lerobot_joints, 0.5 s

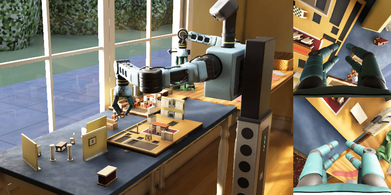R joints 94 66 -81 95 -88 102 -108, 482 -358 201, 0 0 -100, 73 -69 0, 16, tips 19 -17 131, 19 16 131, -19 16 131, -19 -17 131. L joints 78 72 -79 110 -93 91 64, 438 323 108, -1 -2 -100, 89 45 -2, 17, tips 19 17 131, 19 -16 131, -19 -16 131, -19 16 131. Torso joints 651. Base. Camera -605 1765 671, 51 -81 -27, -84 -54 1
{"right_j1.pos": 93.7, "right_j2.pos": 66.3, "right_j3.pos": -81.1, "right_j4.pos": 94.7, "right_j5.pos": -87.6, "right_j6.pos": 102.0, "right_j7.pos": -108.0, "right_grip.pos": 15, "right_thumb_x.pos": 18.6, "right_thumb_y.pos": -16.7, "right_thumb_z.pos": 131.4, "right_index_x.pos": 18.6, "right_index_y.pos": 16.0, "right_index_z.pos": 131.3, "right_middle_x.pos": -18.6, "right_middle_y.pos": 16.4, "right_middle_z.pos": 131.2, "right_ring_x.pos": -18.6, "right_ring_y.pos": -16.5, "right_ring_z.pos": 131.2, "left_j1.pos": 77.7, "left_j2.pos": 72.2, "left_j3.pos": -78.8, "left_j4.pos": 109.9, "left_j5.pos": -92.5, "left_j6.pos": 90.7, "left_j7.pos": 64.2, "left_grip.pos": 15, "left_thumb_x.pos": 18.6, "left_thumb_y.pos": 16.7, "left_thumb_z.pos": 131.2, "left_index_x.pos": 18.6, "left_index_y.pos": -16.4, "left_index_z.pos": 131.5, "left_middle_x.pos": -18.6, "left_middle_y.pos": -16.3, "left_middle_z.pos": 131.1, "left_ring_x.pos": -18.6, "left_ring_y.pos": 16.4, "left_ring_z.pos": 131.0, "t1.pos": 650.6, "forward.pos": 0.0, "left.pos": 0.0, "turn_left.pos": 0.0}

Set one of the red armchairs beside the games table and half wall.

{"right_j1.pos": 93.6, "right_j2.pos": 66.4, "right_j3.pos": -81.1, "right_j4.pos": 94.7, "right_j5.pos": -87.5, "right_j6.pos": 102.0, "right_j7.pos": -108.0, "right_grip.pos": 15, "right_thumb_x.pos": 18.6, "right_thumb_y.pos": -16.9, "right_thumb_z.pos": 131.4, "right_index_x.pos": 18.6, "right_index_y.pos": 16.4, "right_index_z.pos": 131.4, "right_middle_x.pos": -18.6, "right_middle_y.pos": 17.1, "right_middle_z.pos": 131.4, "right_ring_x.pos": -18.6, "right_ring_y.pos": -16.3, "right_ring_z.pos": 131.4, "left_j1.pos": 79.8, "left_j2.pos": 57.5, "left_j3.pos": -78.3, "left_j4.pos": 78.5, "left_j5.pos": -95.9, "left_j6.pos": 92.0, "left_j7.pos": -13.2, "left_grip.pos": 15, "left_thumb_x.pos": 18.6, "left_thumb_y.pos": 16.7, "left_thumb_z.pos": 131.2, "left_index_x.pos": 18.6, "left_index_y.pos": -16.6, "left_index_z.pos": 131.4, "left_middle_x.pos": -18.6, "left_middle_y.pos": -17.0, "left_middle_z.pos": 131.6, "left_ring_x.pos": -18.6, "left_ring_y.pos": 17.0, "left_ring_z.pos": 131.0, "t1.pos": 650.7, "forward.pos": -0.1, "left.pos": 0.2, "turn_left.pos": 0.0}
